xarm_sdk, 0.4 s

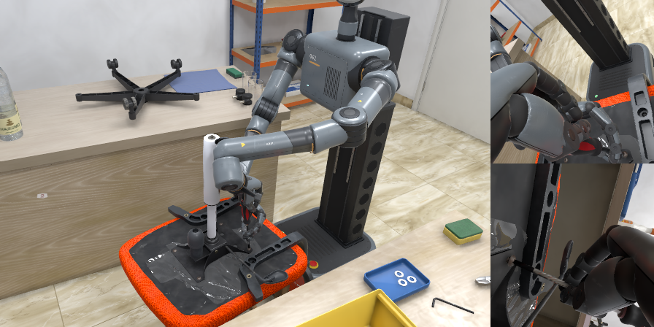R 568 217 696, 69 52 -51, -60 80 0, 0, tips 17 43 123, 24 53 126, 6 46 124, -13 54 120. L 569 231 824, -6 -7 -100, 86 51 -9, 5, tips 27 -43 120, 25 -64 124, 6 -64 123, -13 -42 57. Camera 1091 1026 1584, -45 -71 -54, -86 51 3
right.set_servo_cartesian([568.4, 216.6, 696.2, 179.7, 59.4, -143.1])
right.set_gripper_position(0)
right.move_thumb(17.4, 43.5, 123.0)
right.move_index(24.0, 53.5, 125.6)
right.move_middle(5.6, 45.6, 124.0)
right.move_ring(-13.2, 54.3, 120.2)
left.set_servo_cartesian([569.1, 231.1, 824.1, -175.0, 2.0, 120.8])
left.set_gripper_position(45)
left.move_thumb(27.4, -42.7, 119.9)
left.move_index(25.1, -64.3, 123.5)
left.move_middle(5.6, -64.4, 123.3)
left.move_ring(-13.4, -41.5, 56.7)

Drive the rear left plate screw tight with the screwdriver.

right.set_servo_cartesian([564.6, 218.2, 696.5, 179.7, 59.4, -142.8])
right.move_thumb(18.5, 56.4, 118.3)
right.move_index(23.1, 42.2, 121.7)
right.move_middle(5.6, 42.4, 122.3)
right.move_ring(-13.1, 53.9, 120.2)
left.set_servo_cartesian([569.6, 230.8, 824.8, -175.0, -0.7, 149.7])
left.set_gripper_position(455)
left.move_thumb(14.1, -10.7, 123.2)
left.move_index(25.8, -76.1, 124.5)
left.move_middle(5.6, -76.3, 124.4)
left.move_ring(-13.3, -40.5, 67.6)
